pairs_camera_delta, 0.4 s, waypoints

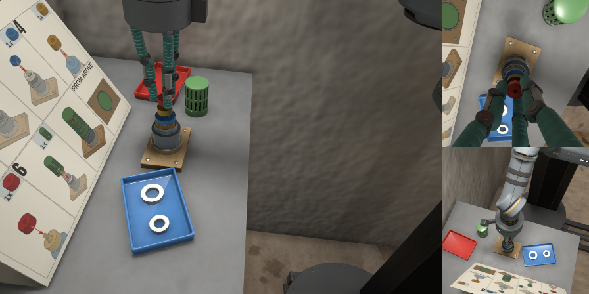R -101 -93 583, -7 71 70, 55 -56 62, 23. Base. Camera 485, 7 -71 -70

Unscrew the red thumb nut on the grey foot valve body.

position x=+0 y=+1 z=+0 rotation rx=-0.1 ry=+0.3 rz=+0.1 grip=+10 | base forward=+0 left=+0 turn_left=+0.0
